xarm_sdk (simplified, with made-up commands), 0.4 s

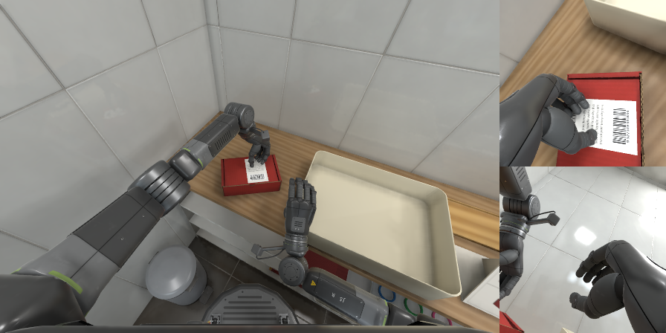R 401 -130 958, 98 -13 -14, 14 -2 99, 24, tips 15 27 124, 21 67 126, 4 66 126, -12 66 121, -27 69 109. L 559 -28 887, -27 15 -95, -60 75 29, 32, tips 15 -22 124, 21 -70 125, 4 -69 124, -13 -69 121, -28 -74 109. Base. Head 0 50. Camera 69 -1 1451, 64 0 -77, 0 -100 0
right.set_servo_cartesian([400.5, -130.1, 958.4, 98.3, -0.1, 82.2])
right.set_gripper_position(214)
right.move_thumb(15.1, 27.1, 124.1)
right.move_index(20.9, 66.7, 125.5)
right.move_middle(4.2, 66.0, 125.6)
right.move_ring(-12.0, 66.2, 121.5)
right.move_little(-27.4, 68.6, 109.1)
left.set_servo_cartesian([558.6, -28.1, 886.9, 163.3, -6.4, -139.3])
left.set_gripper_position(283)
left.move_thumb(15.0, -22.5, 124.5)
left.move_index(21.1, -70.1, 125.1)
left.move_middle(4.2, -68.9, 124.1)
left.move_ring(-12.6, -69.2, 121.2)
left.move_little(-27.7, -74.2, 109.0)
base.move(0.0, 0.0, 0.0)
head.move(0.0, 50.0)

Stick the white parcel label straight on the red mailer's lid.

right.set_servo_cartesian([401.9, -130.3, 957.7, 98.3, 0.0, 82.2])
right.set_gripper_position(215)
right.move_thumb(14.9, 26.5, 124.6)
right.move_index(20.8, 66.7, 125.5)
right.move_middle(4.2, 66.7, 125.1)
right.move_ring(-12.0, 66.4, 121.5)
right.move_little(-27.4, 68.8, 109.1)
left.set_servo_cartesian([546.9, -21.0, 900.1, 162.9, -6.6, -139.2])
left.set_gripper_position(304)
left.move_thumb(15.1, -22.3, 124.7)
left.move_index(21.3, -72.2, 125.6)
left.move_middle(4.2, -72.1, 126.2)
left.move_ring(-12.6, -72.6, 122.2)
left.move_little(-27.6, -74.1, 109.0)
base.move(0.0, 0.1, 0.0)
